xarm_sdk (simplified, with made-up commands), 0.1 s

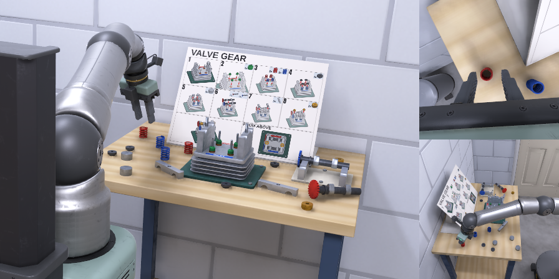R 812 168 67, 31 -11 -94, -35 -94 0, 40. Camera -808 -461 545, 92 24 -29, 28 -96 8
arm.set_servo_cartesian([812.2, 168.3, 66.8, -179.8, -19.2, -20.7])
arm.set_gripper_position(307)

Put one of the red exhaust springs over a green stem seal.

arm.set_servo_cartesian([814.8, 173.0, 59.8, -180.0, -20.0, -20.1])
